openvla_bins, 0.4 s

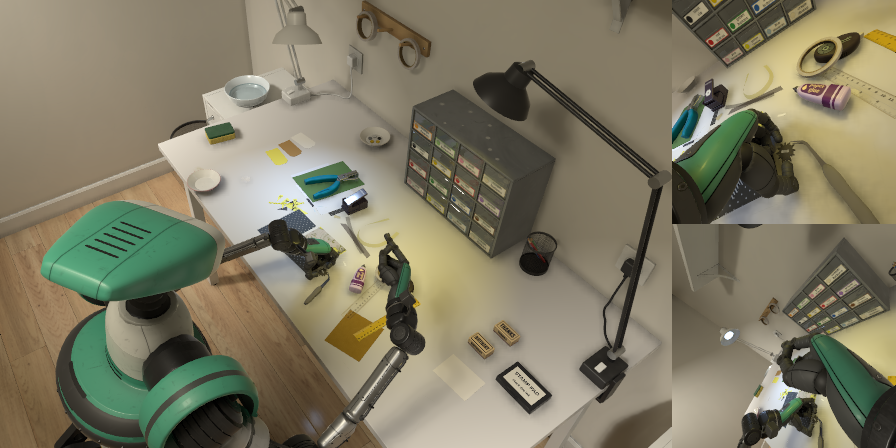R 81 72 1341, -72 -51 47, 70 -54 47, 0, tips 33 78 94, 29 106 124, 5 40 64, -10 37 59, -22 37 54. L -38 139 1661, 9 78 62, -77 45 -46, 18, tips 17 -23 106, 17 -69 108, 6 -44 75, -10 -40 66, -21 -39 60. Camera 1280, 0 -70 -72

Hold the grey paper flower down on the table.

128 128 128 128 128 128 0 128 128 128 128 128 128 128 128 128 128 128 128 128 128 128 129 127 128 128 128 128 41 128 128 127 129 130 128 129 128 127 128 127 127 128 128 127
